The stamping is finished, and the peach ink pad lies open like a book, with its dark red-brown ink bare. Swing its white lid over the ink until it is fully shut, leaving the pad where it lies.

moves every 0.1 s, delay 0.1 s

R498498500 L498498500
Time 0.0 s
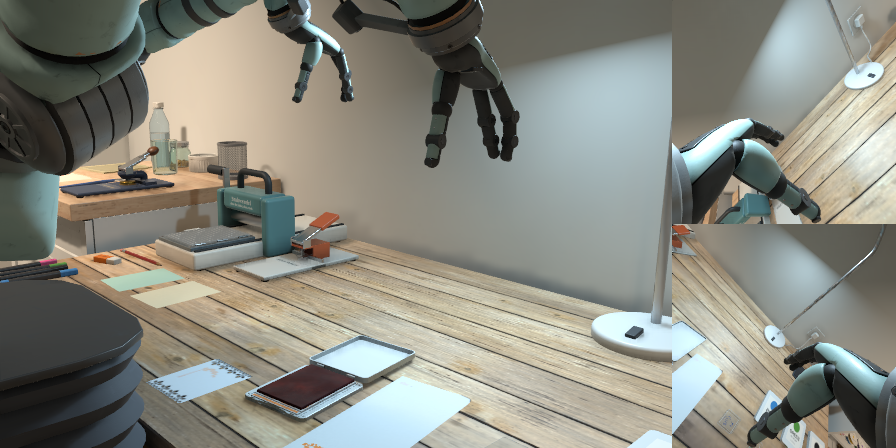C513 R532521412500600500576500565081t513490603i518589604m503590605e480455335 L496510515500600500424500434081t513510603i518411604m503411605e415489534

Lt500501500i500498500
Lt500507497i500492496m500495498
Lt500513493i500486493m500489494
Lt499516490i500482488m500483489
Lt499514489i500486489
Lt499509492i500491492m500491493
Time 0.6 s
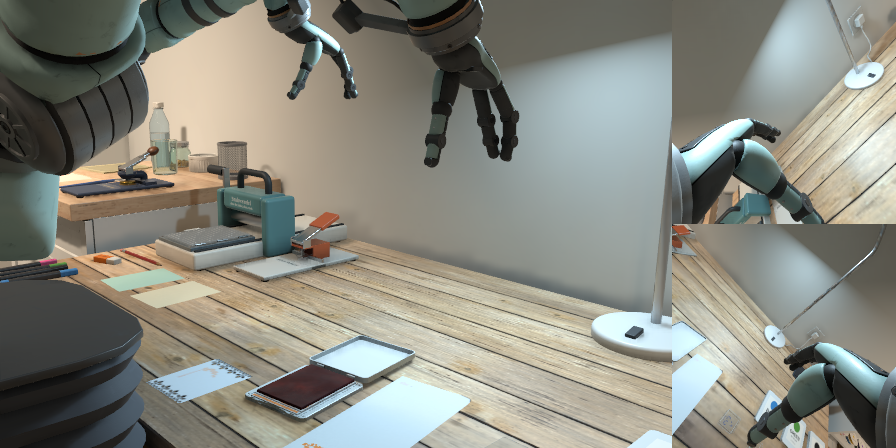C513 R532521412500600500576500565081t513490603i518589604m503590605e480455335 L496510515500600500425500434081t512525595i518396597m503397597e415489534

Li500494493m500494495
Li500497497
Lt501500500i500501501m500500499
L500502497500502500500t501496504i500507505m500506504
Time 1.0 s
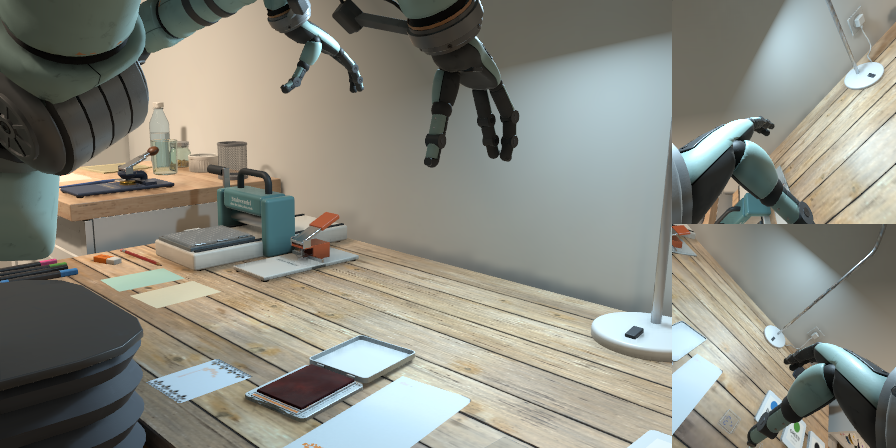C513 R532521412500600500576500565081t513490603i518589604m503590605e480455335 L496510515500600500425500434081t512531590i518389590m503390591e415489534

L502506493500506500500i500507505m500505504
L505511489500509499500t500496503i500505504m500505504
L507516486500512499500
L509520484500515500500t500498502
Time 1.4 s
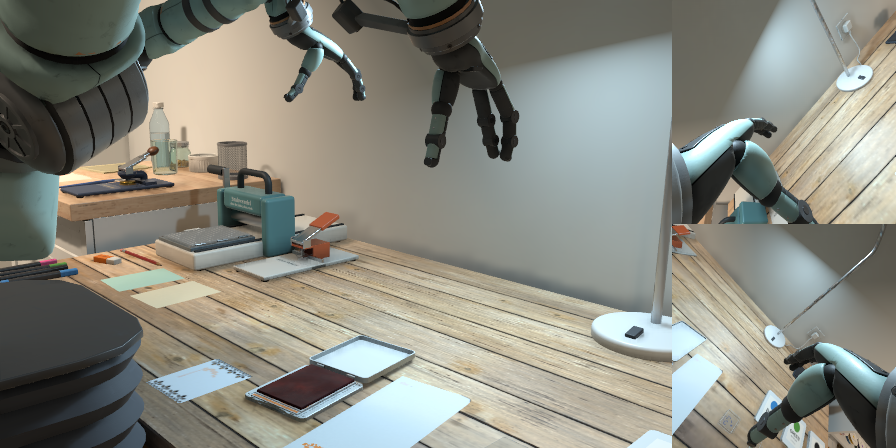C513 R532521412500600500576500565081t513490603i518589604m503590605e480455335 L498515511500600500418500443081t512527593i518396595m503396596e417494534

L510522482500517499500t500498501i500501500m500501501
L509525481500517499500t501500500i500501500
L509526481500518499500t500498500i500504502m500502501
L509527482499518499500t500500501i500499500m500500501
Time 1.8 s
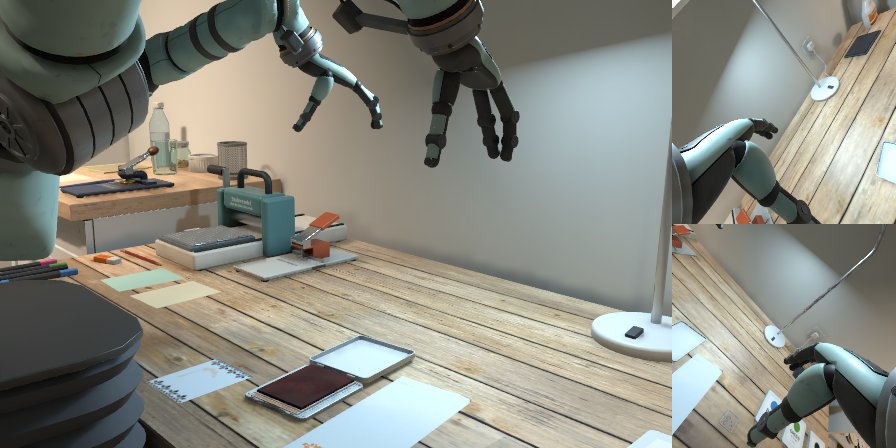C513 R532521412500600500576500565081t513490603i518589604m503590605e480455335 L503526503500600500406501466081t513525595i518398596m503397597e420505532

L509528483499518500500t500498501i500501501m500501500
L508529484500518500500t500494503i500504502m500503501
L508530484500517499500t500500499i500499499m500499499
L508531485500517499500t500502499
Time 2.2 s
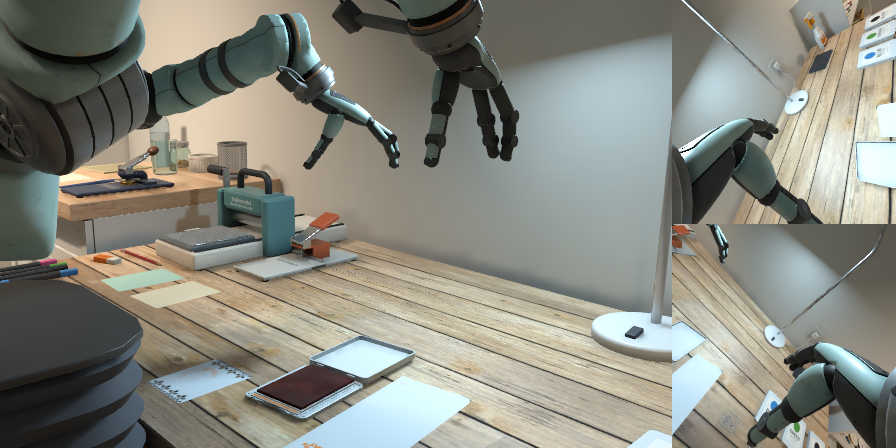C513 R532521412500600500576500565081t513490603i518589604m503590605e480455335 L508539496500600500400500493081t513522596i518401598m503399598e422516528

L507531485500518499500t500503499i500497498m500498499
L507533486500518499500
L507534486500518499500
L506535487500518499500
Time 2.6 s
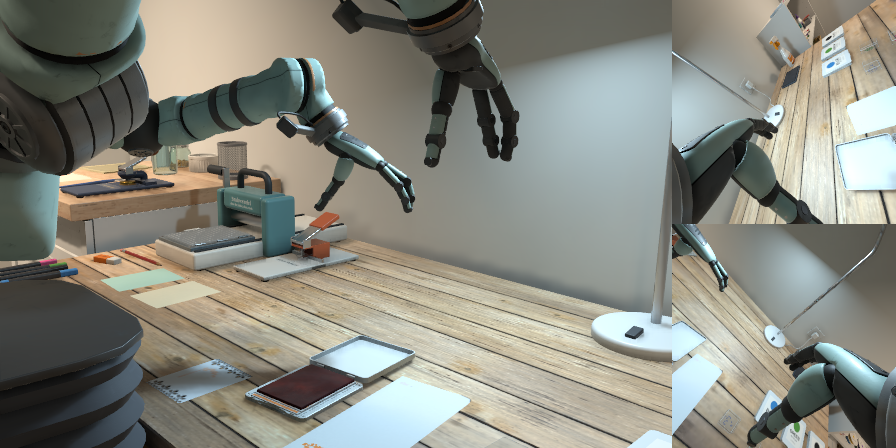C513 R532521412500600500576500565081t513490603i518589604m503590605e480455335 L512554489501600500402501520081t513524596i518398596m503397597e423526523

L506535488500518499500
L505536489500517499500
L505537489500517499500
L505535490500517499500
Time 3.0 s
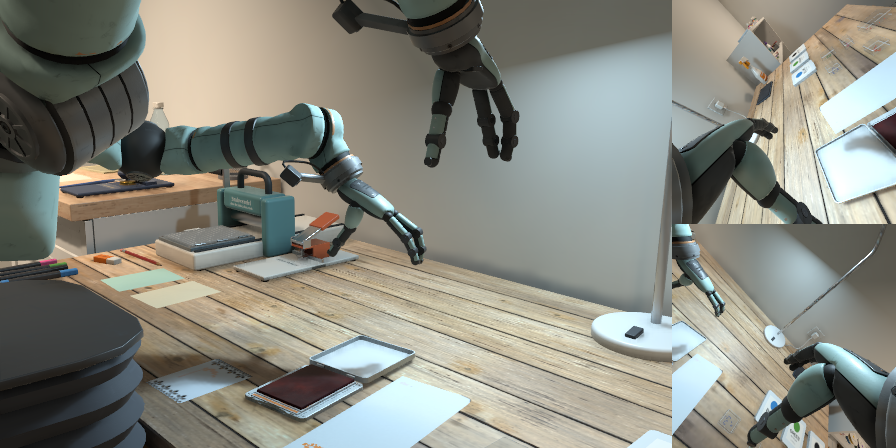C513 R532521412500600500576500565081t513490603i518589604m503590605e480455335 L515571484502600499411502546081t513524595i518398596m503397597e425535516

L504530492500514499500
L502523494500511500500
L500516496500508500500
L499508498500504499500
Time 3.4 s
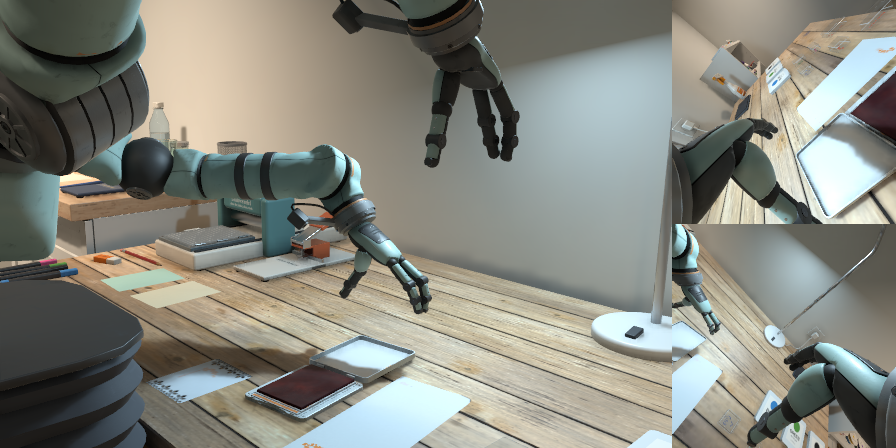C513 R532521412500600500576500565081t513490603i518589604m503590605e480455335 L517584480501600498422502563081t513524595i518398596m503397597e428538509

L499502499
hold
hold
hold
hold
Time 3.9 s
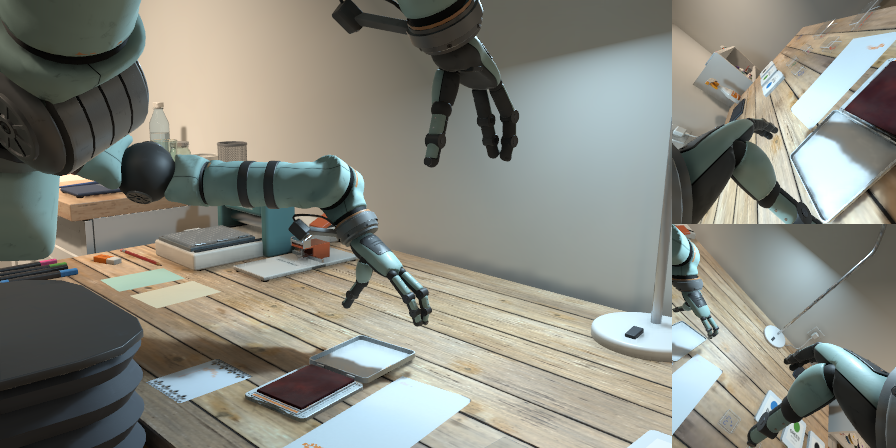C513 R532521412500600500576500565081t513490603i518589604m503590605e480455335 L517586480502600498423503564081t513524595i518398596m503397597e428539509

hold
L497496501
hold
hold
hold
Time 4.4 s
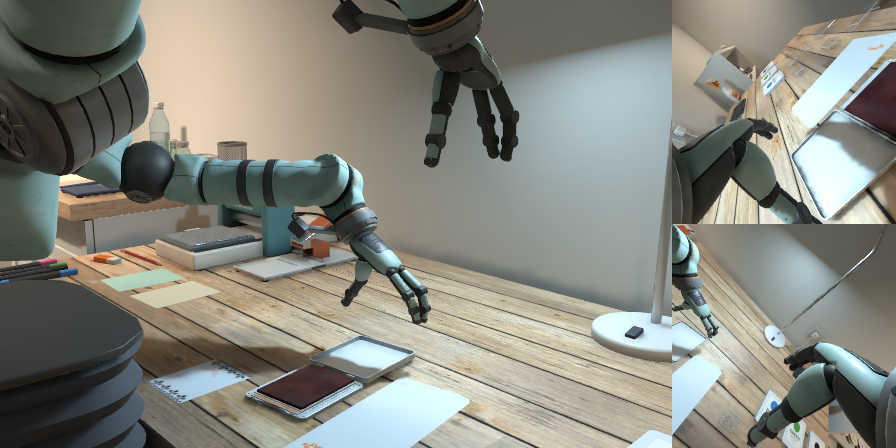C513 R532521412500600500576500565081t513490603i518589604m503590605e480455335 L517585480502600498423503564081t513524595i518398596m503397597e428539509

L499507499
L499516499501501501500
L499521500
L499522500500500500500
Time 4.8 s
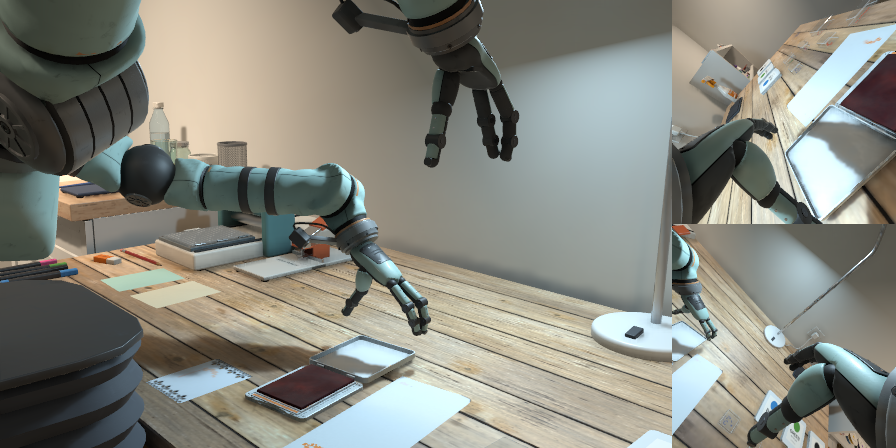C513 R532521412500600500576500565081t513490603i518589604m503590605e480455335 L517592480501600499424501565081t513524595i518398596m503397597e429540506

L498518500
L498512500t500498502i500502502m500502502
L499507500t500497501i500501500m500501500
L499504500t500494503i500503502m500502501
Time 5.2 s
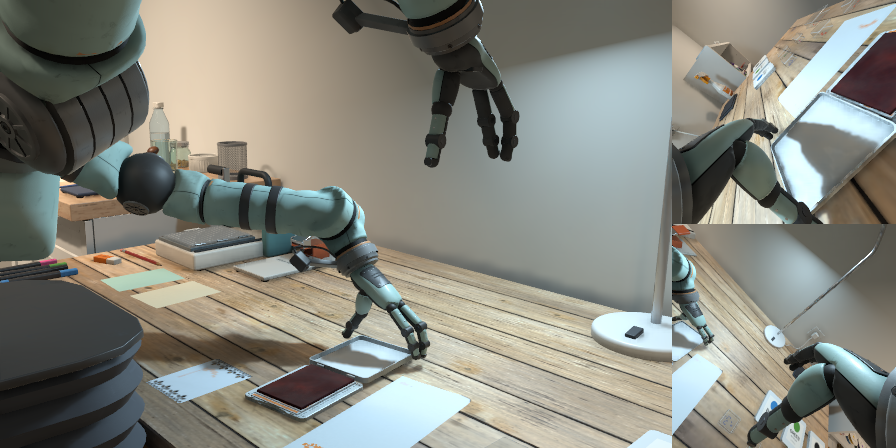C513 R532521412500600500576500565081t513490603i518589604m503590605e480455335 L517599480501600499424502565081t513523597i518399597m503398598e429542503

L498501500t500500499i500501500m500501500
Lt500498501i500503502m500501501
Lt500497501i500503502m500502501
Lt500498501m500501501
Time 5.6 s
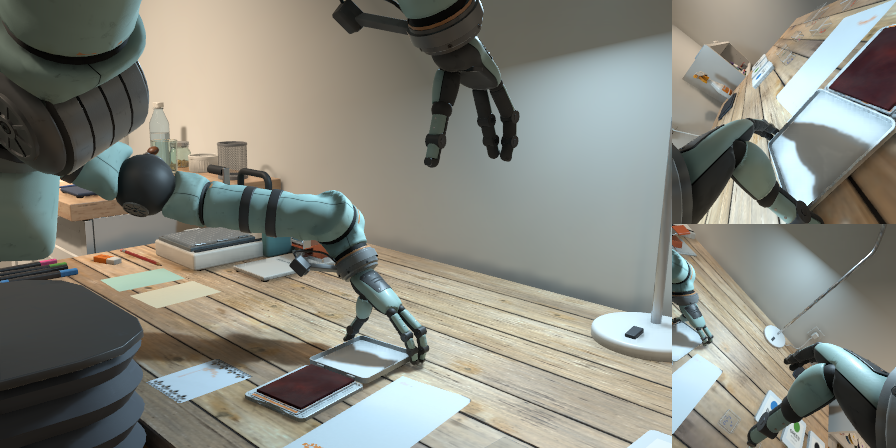C513 R532521412500600500576500565081t513490603i518589604m503590605e480455335 L517599480501600499424502565081t513519598i518402598m503399598e429543503

Lt500499501i500502502m500503503
Lt500498502i500503502m500504503
Lt500499501i501500500m500499500
Lt500498501i500502501m500500499
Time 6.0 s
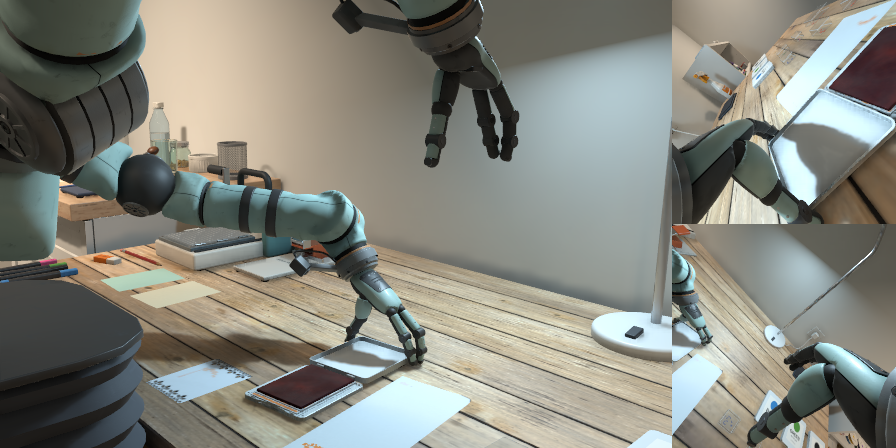C513 R532521412500600500576500565081t513490603i518589604m503590605e480455335 L517599480501600499424502565081t513518599i518403600m503402601e429543503

Lt500496501i500503501m500500499
Li500504502m500502501
Lt500496502i500504502m500502501
hold
Lt500496502
Lt500495502i500504502m500501501
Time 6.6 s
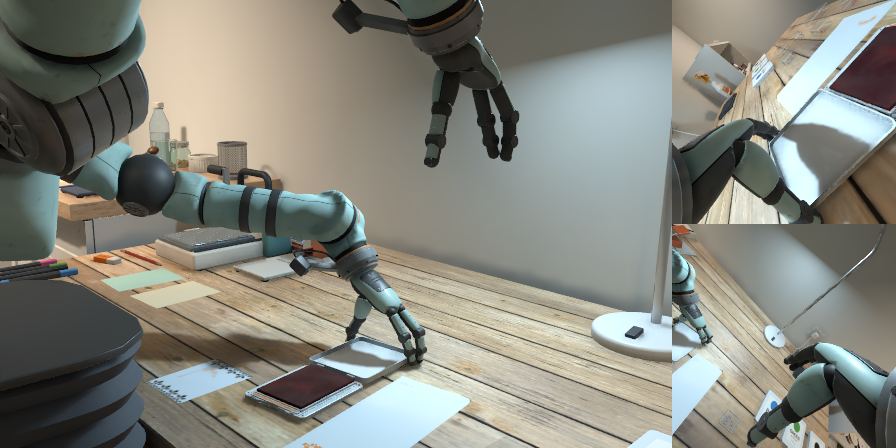C513 R532521412500600500576500565081t513490603i518589604m503590605e480455335 L517599480501600499424502565081t513517600i518404601m503404601e429543503

hold
Lt500495502i500505502m500502501
Lt500494502
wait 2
L498496499501500499500
L498493499503500497500
L498490499505500495500
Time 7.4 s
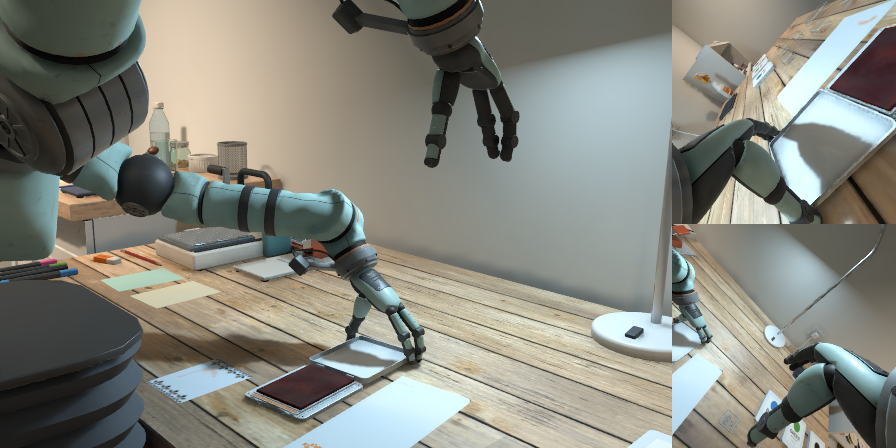C513 R532521412499600500576500565081t513490603i518589604m503590605e480455335 L517598480503600501424502565081t513516600i518405601m503405602e428543504

L497489499507500494500
L497488498510500492500
L496487498512500490500
L495485496513500489500
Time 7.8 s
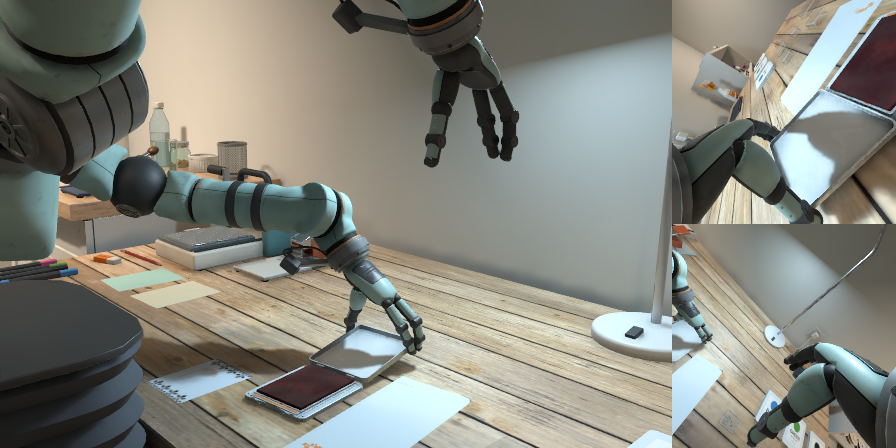C513 R532521412500600500576500565081t513490603i518589604m503590605e480455335 L517594480515598515424502565081t513516600i518404601m503405602e424544509

L495485495514500488500
L495485495514500488500
L494486495514500489500
L494487494514500489500
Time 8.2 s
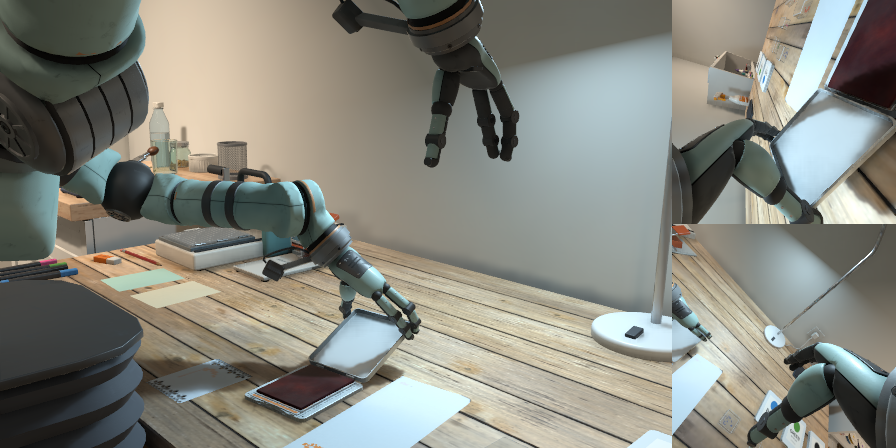C513 R532521412500600500576500565081t513490603i518589604m503590605e480455335 L515587478532588535424502565081t513516600i518404601m503405602e419547512

L493487493515501488500
L493488493515501488500
L493489493514500488500
L492489492514500488500
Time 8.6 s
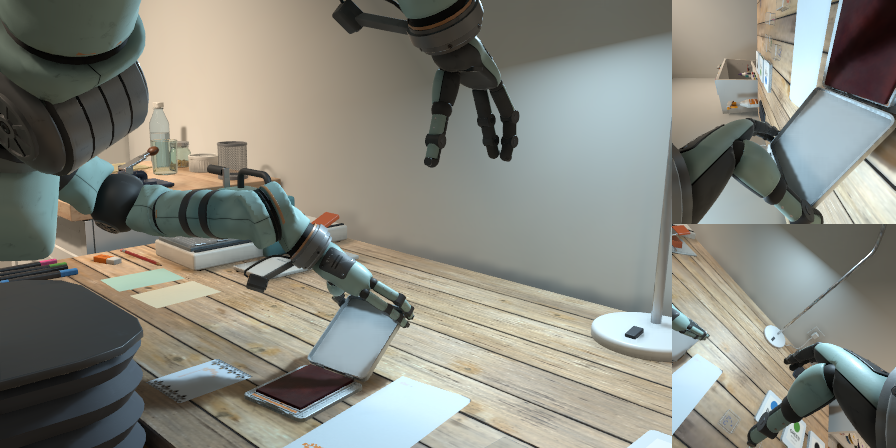C513 R532521412500600500576500565081t513490603i518589604m503590605e480455335 L514582476547571553425501566081t513516600i518404601m504405602e416552510

L491489491515500488500
L490489490515500488500
L490490489514500488500
L490491489514500488500
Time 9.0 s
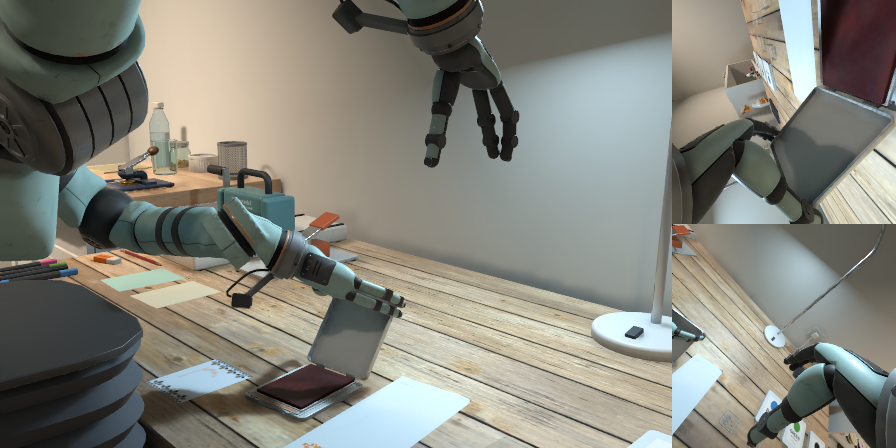C513 R532521412500600500576500565081t513490603i518589604m503590605e480455335 L510577472558548566425501566081t513516600i518404601m504405602e412558507

L489492489515500488500
L489494488515500488500
L489495488514500488500
L489495488514500488500e498505494
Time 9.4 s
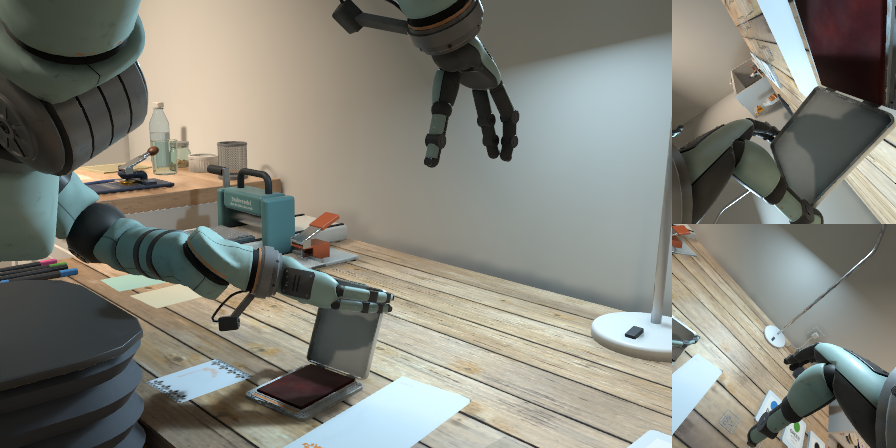C513 R532521412500600500576500565081t513490603i518589604m503590605e480455335 L506574467565521573425500566081t513516600i518404601m504405602e409562503

L488496488514500488500e499503495
L490498490512500490500
L493499493509500493500t500496501i500503501
L496498497505500496500t500499500i500501500
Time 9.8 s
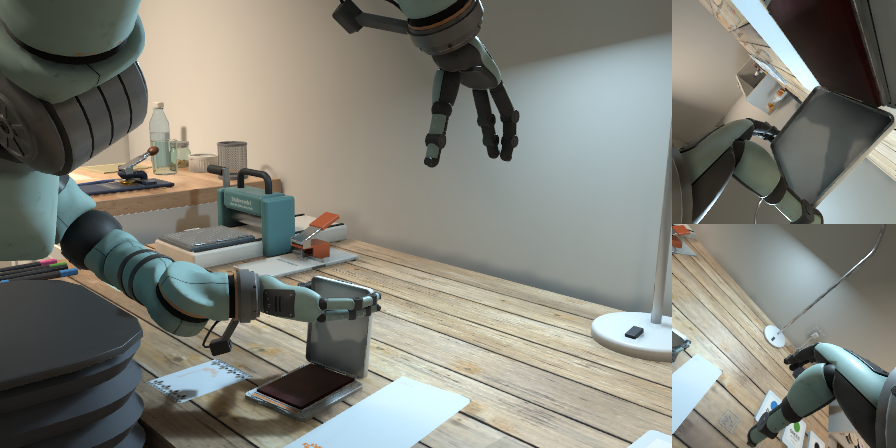C513 R532521412500600500576500565081t513490603i518589604m503590605e480455335 L502572462566498575425499566081t513516600i518404601m504405602e409564501

Lt500501500i500499500m500499500
Lt499502499i500499499m500499499
Lt499503499i500499499m500498498
Lt500503498i500498498m500497497
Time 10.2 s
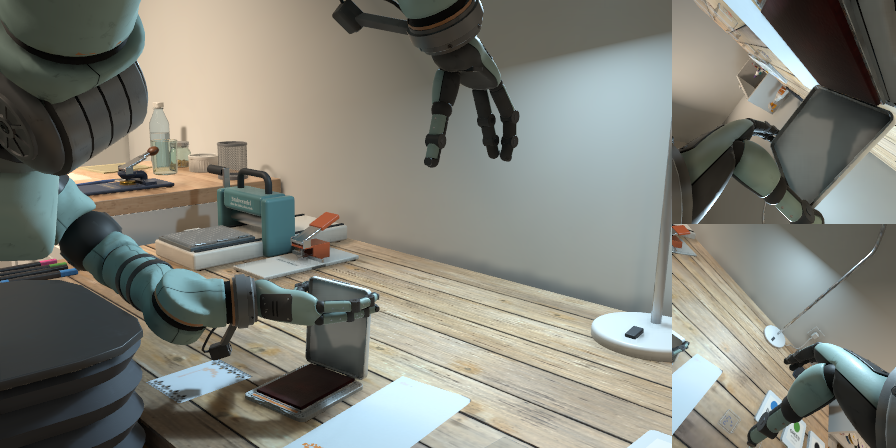C513 R532521412500600500576500565081t513490603i518589604m503590605e480455335 L502572462566496575425499566081t513518599i518403599m504403601e409564500

Lt501504498i500496498m500496498
Lt500503498i500496498
Lt499502498m500498499
Lt499501499i500500499
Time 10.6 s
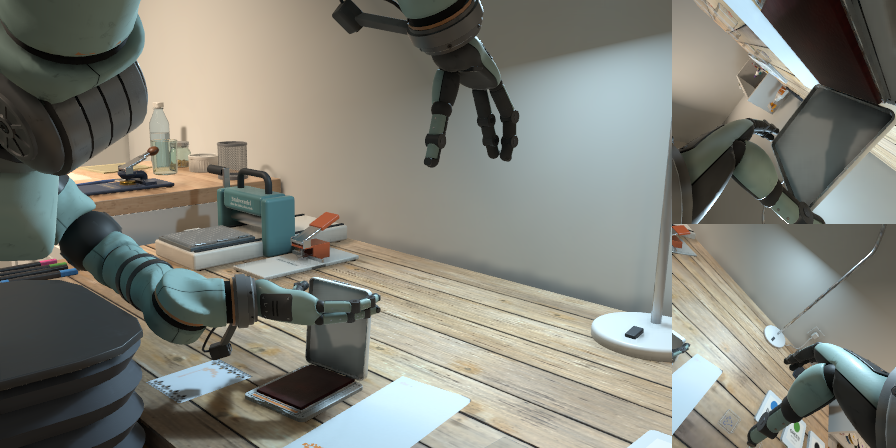C513 R532521412500600500576500565081t513490603i518589604m503590605e480455335 L502572462566496575425499566081t513522597i518399597m504400599e409564500

Lm500499499
Lm500499500
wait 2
L499492500496500503500
L500485501492500506500t500498501i500501501m500503502
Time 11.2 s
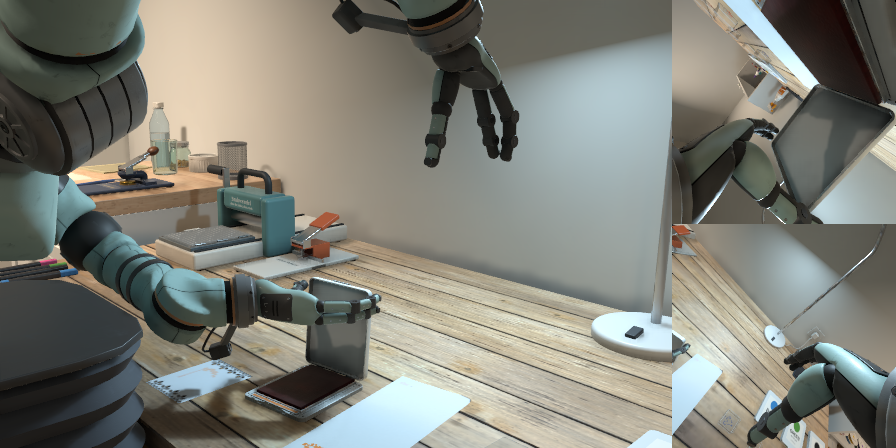C513 R532521412500600500576500565081t513490603i518589604m503590605e480455335 L502571462566500575425499566081t512522597i518399597m504398598e409564501

L500481502490500508500t500492505i500507505m500509506
L501480503488500510500t500488507i500510507m500512507
L502481503486500511500i500512507m500513505
L502484503486500512500t500493503i500514504m500513502
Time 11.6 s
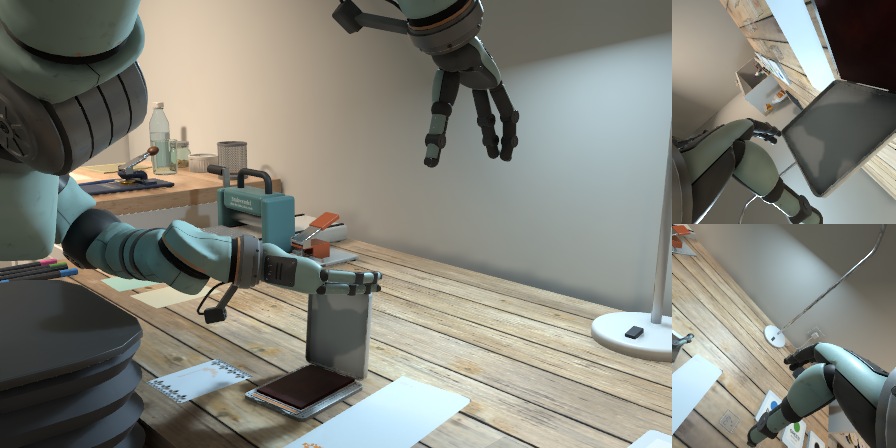C513 R532521412500600500576500565081t513490603i518589604m503590605e480455335 L503564463565523573425500566081t512512603i518408603m504410605e410563501

L502489504486500512500t500491502i500513502m500512500e507496499
L503493505486499511500t500489502i500507501m500505500
L504495507486499511500t500491501i500505500m500505500
L505497508486500511500t500496500
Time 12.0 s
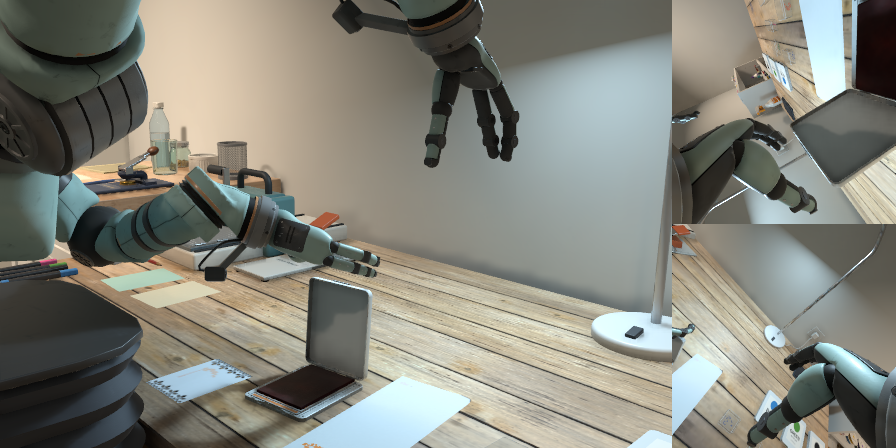C513 R532521412500600500576500565081t513490603i518589604m503590605e480455335 L505562465557549565425501566068t512501605i518421606m504420605e412561500

L505499508487500511500t500497500
L505500507486500511500t500499500i500501500e510488507
L504503506486500511500t500495500i500504500m500503500e511483514
L503507505486500512500t500501500i500501500m500501500e510483515
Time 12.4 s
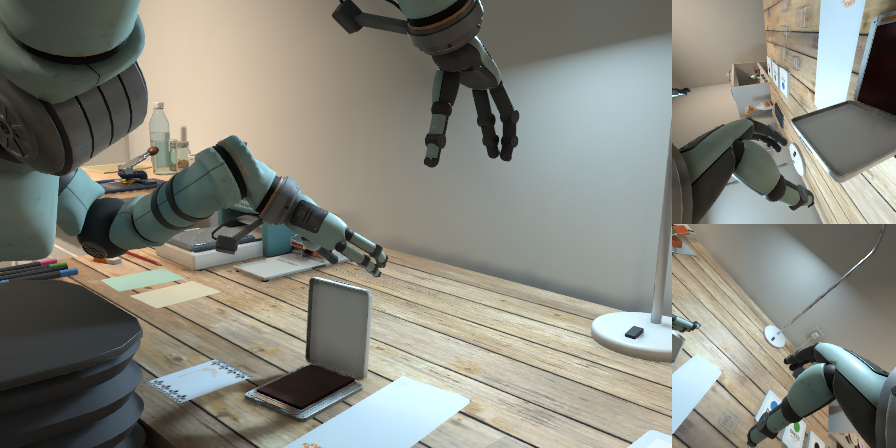C513 R532521412500600500576500565081t513490603i518589604m503590605e480455335 L507564468547571553425501566062t512498605i518424605m504423605e416557503

L501508504486500512500t500497500i500503500m500502500e509483515
L500508501486500511500t500501500i500498500m500499500e507483515
L498508499486500511500e506483513
L496507497487500511500t500503500i500496500m500497500e506484512
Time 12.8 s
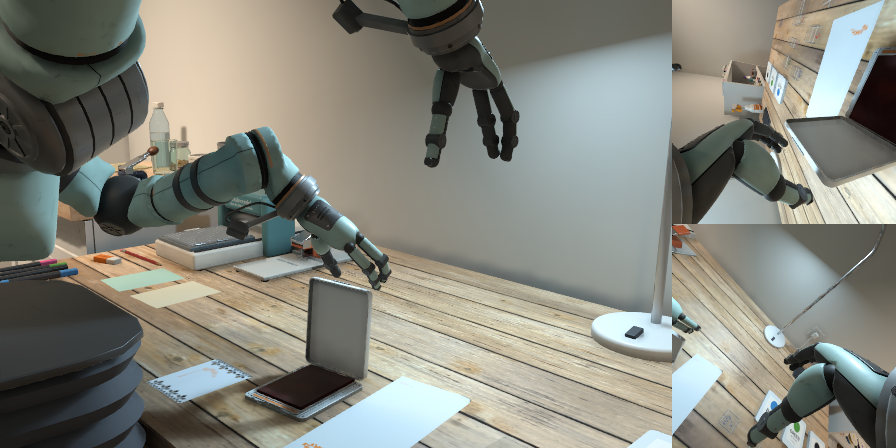C513 R532521412500600500576500565081t513490603i518589604m503590605e480455335 L507569468533588536424502565061t512497605i518424605m504424605e419550509

L491503492490500508500e505486511
L486499485493500505500e503490508
L482498480494500505500e501496502
L479500477493500506500
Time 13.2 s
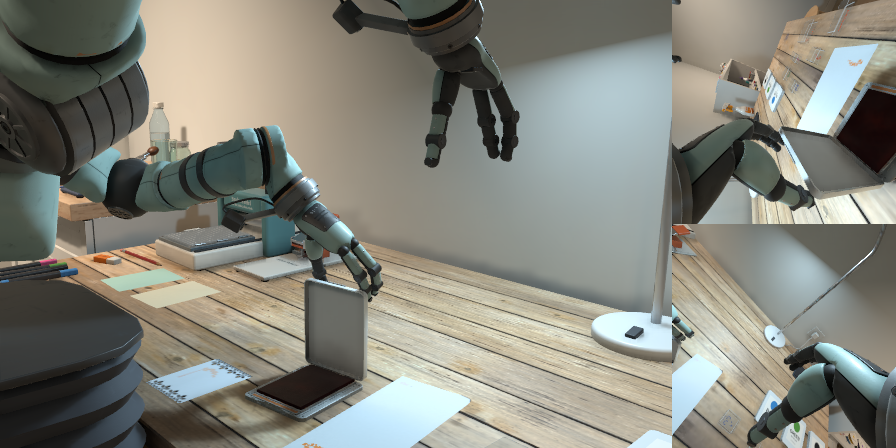C513 R532521412500600500576500565081t513490603i518589604m503590605e480455335 L502570462523594524424502565066t512500605i518422605m504422605e420545512

L479503476492500507500
L480507477492500507500
L481511479492500507500
L482515480492500506500
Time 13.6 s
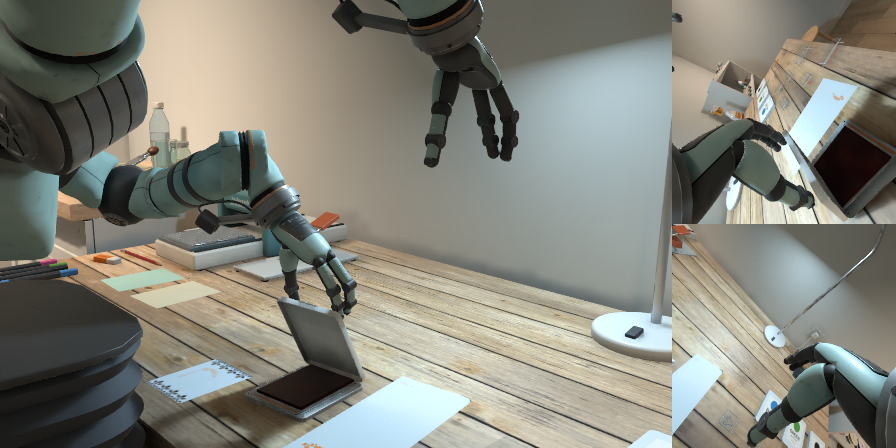C513 R532521412500600500576500565081t513490603i518589604m503590605e480455335 L493574451513598513424501564066t512500605i518422605m504422605e419549510

L483518482493500506500
L485520484494500505500
L488523487496501503500
L490525490
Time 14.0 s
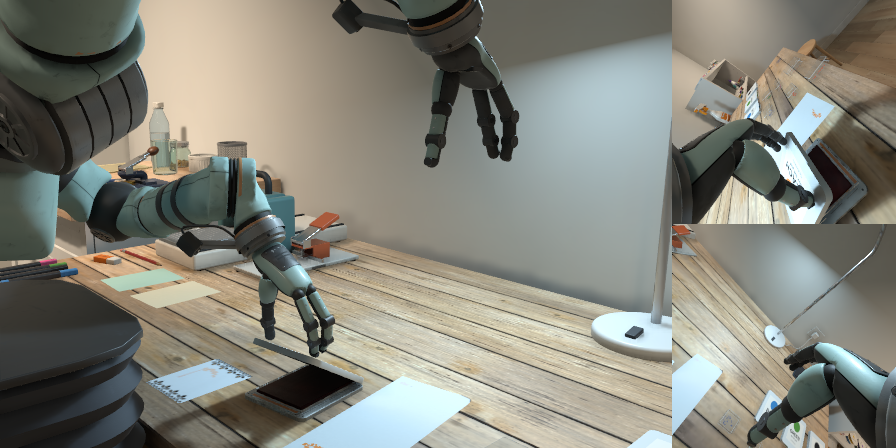C513 R532521412500600500576500565081t513490603i518589604m503590605e480455335 L487584444506600504424502565066t512500605i518422605m504422605e415555507

L492521493
L494516495
L497512498
L499509500
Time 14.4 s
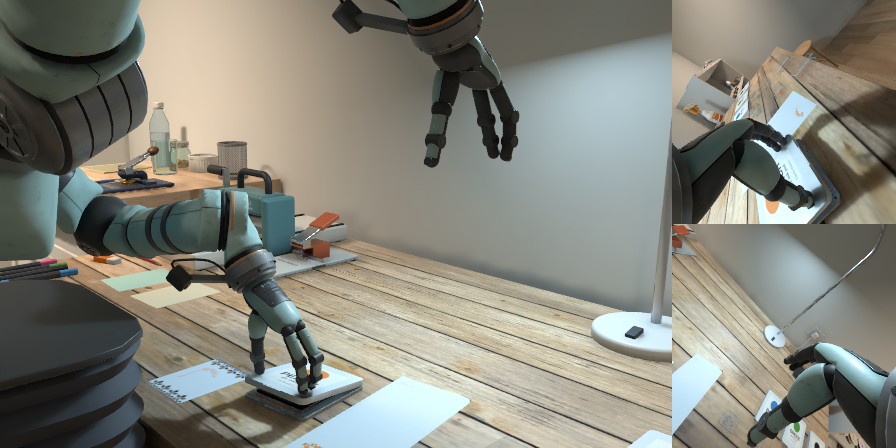C513 R532521412500600500576500565081t513490603i518589604m503590605e480455335 L485592441506600504424502565066t512500605i518422605m504422605e412559504

L499506500
L499504500
L499504500t501500499
L499503500
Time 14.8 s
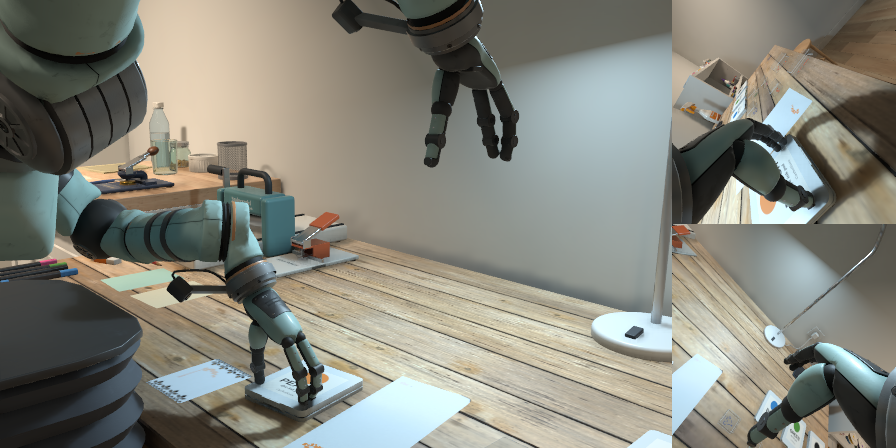C513 R532521412500600500576500565081t513490603i518589604m503590605e480455335 L485595441505600504424501565067t512501605i518422605m504422605e411560504

L498502501t501499500
L498502501t501498500
hold
hold
L499495501499499499500t502504501i500495500m500494500
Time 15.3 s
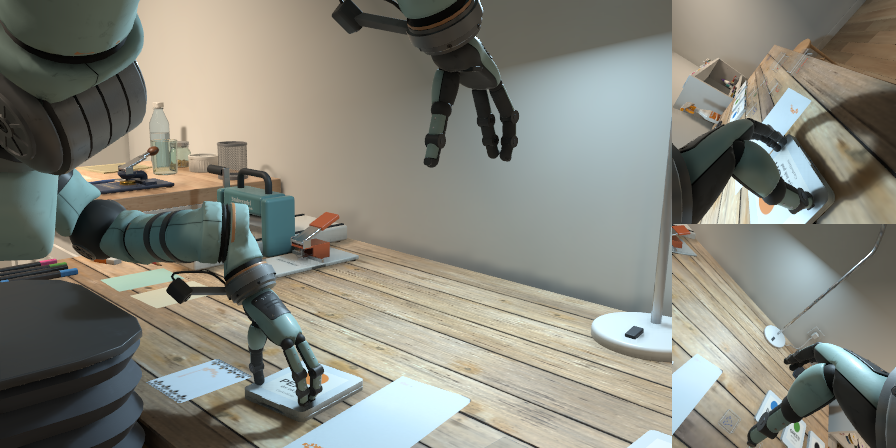C513 R532521412500600500576500565081t513490603i518589604m503590605e480455335 L485595441505600504424501565067t512501604i518421605m504421605e411560504

L499487501499500498500t502509500i500491500m500487500
L497475501498500497500t501510499m500489500
L495466503497500496500t500506499i500495499m500495500
L493459505496500495500t499502499
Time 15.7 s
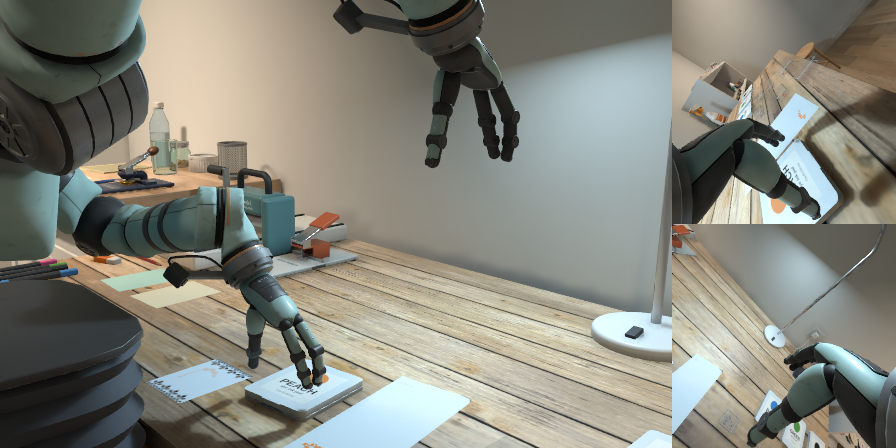C513 R532521412500600500576500565081t513490603i518589604m503590605e480455335 L484585442509600501424506565081t513510603i518412605m504410605e411558507

L490456507496501495500
L490462508497501496500
L491471507497500497500e497495510
L492479506498500498500e496498507
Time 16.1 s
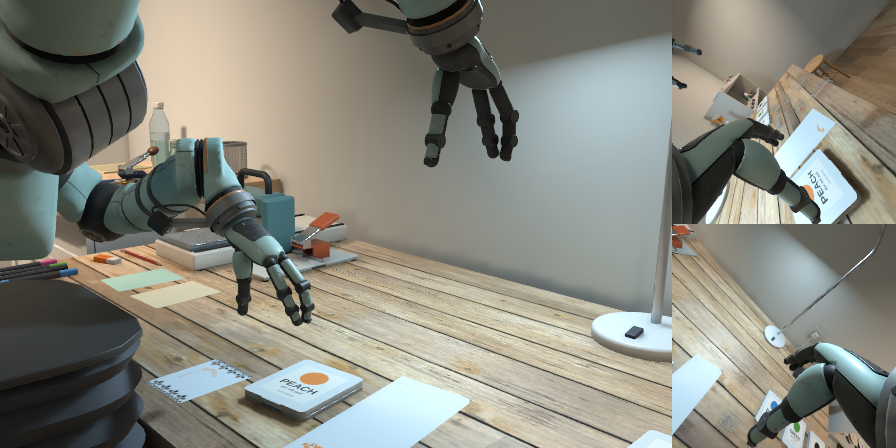C513 R532521412500600500576500565081t513490603i518589604m503590605e480455335 L481569445516599496425515565081t513511603i518411604m504410605e410555513

L493486505499500498500
L495492503499500499500
hold
hold
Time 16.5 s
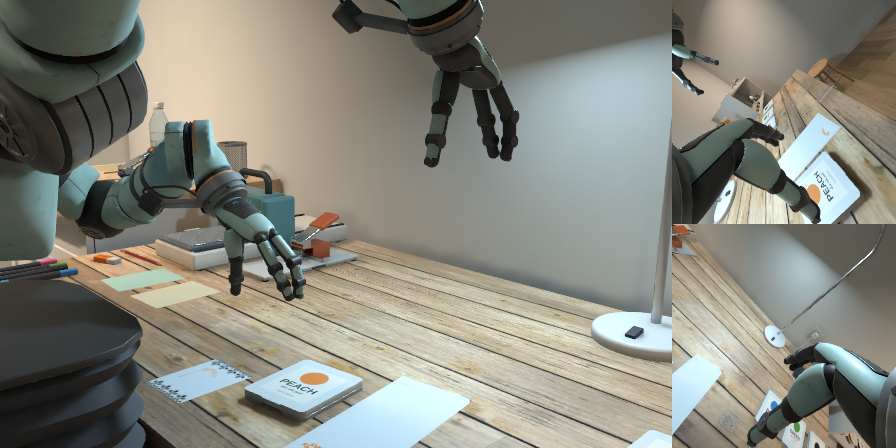C513 R532521412500600500576500565081t513490603i518589604m503590605e480455335 L479566446517598494425517564081t513511603i518411604m504410605e409554515

hold
hold
L499498500
hold
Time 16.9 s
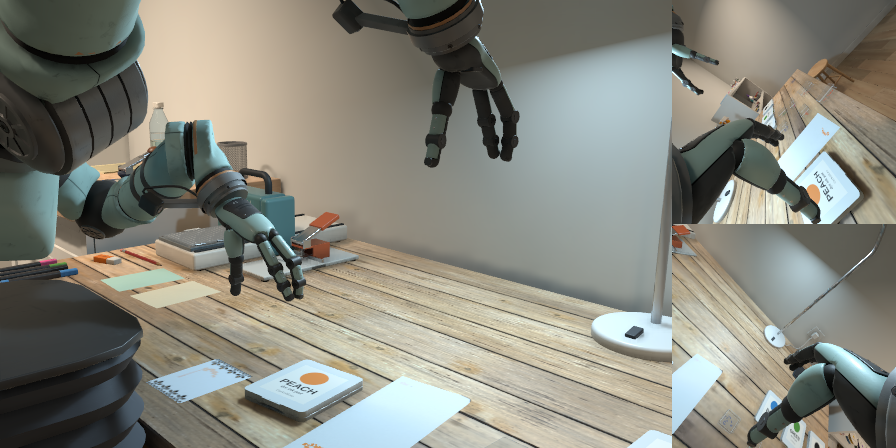C513 R532521412500600500576500565081t513490603i518589604m503590605e480455335 L479566446517598494425517564081t513511603i518411604m504410605e409554515

hold
hold
hold
hold
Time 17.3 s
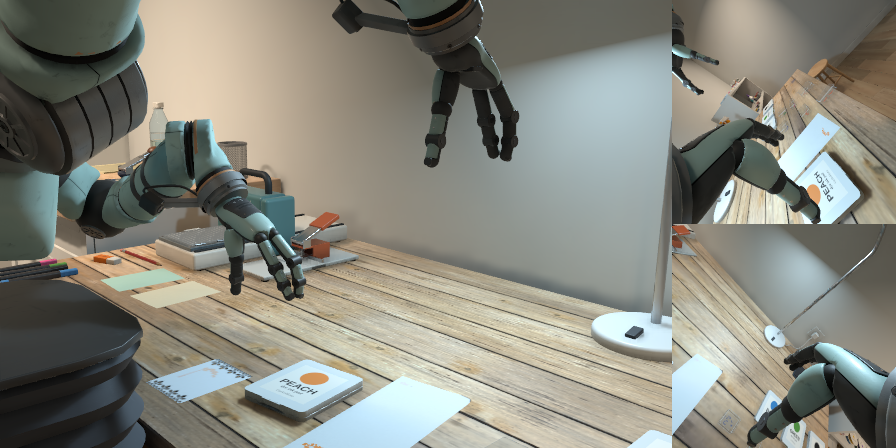C513 R532521412500600500576500565081t513490603i518589604m503590605e480455335 L479566446517598494425517564081t513511603i518411604m504410605e409554515

done
